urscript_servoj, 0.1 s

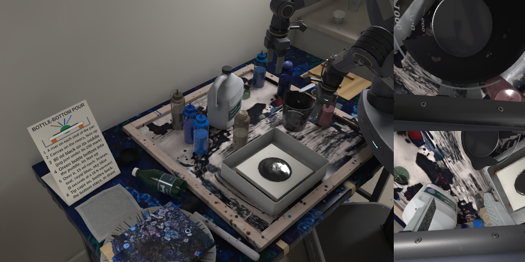R joints -6 28 1 85 -22 71 2, 506 -218 1092, 0 0 -100, -22 98 0, 74. L joints -32 63 28 102 -69 50 -87, 338 -150 912, 20 -5 -98, -22 -97 0, 12. Torso joints 581. Base. Camera 836 1064 1854, -2 -76 -64, -100 3 0
servoj([-0.1011, 0.4835, 0.0129, 1.4853, -0.3759, 1.2314, 0.0291]) # right
rq_move(83) # right
servoj([-0.5668, 1.1058, 0.4938, 1.7774, -1.1984, 0.8699, -1.5175]) # left
rq_move(228) # left
set_torso([0.581])
set_base([0.000, 0.000, 0.0000])

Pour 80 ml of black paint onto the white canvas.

servoj([-0.1008, 0.4831, 0.0129, 1.4862, -0.3756, 1.2307, 0.0290]) # right
servoj([-0.5833, 1.1631, 0.4403, 1.7797, -1.2669, 0.8120, -1.4534]) # left
rq_move(255) # left
set_base([0.000, 0.000, 0.0004])
